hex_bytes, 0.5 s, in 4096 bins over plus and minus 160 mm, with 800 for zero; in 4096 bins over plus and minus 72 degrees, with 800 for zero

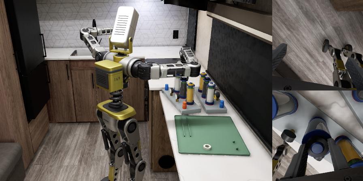R 349 663 1855, 1 100 1, 90 0 -44, 38. L -136 566 2191, 0 100 0, 68 0 -74, 110. Base. Camera 862, -1 38 93, 100 1 0

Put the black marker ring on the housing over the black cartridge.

8018018058008008008BF800800800800800800000800800800
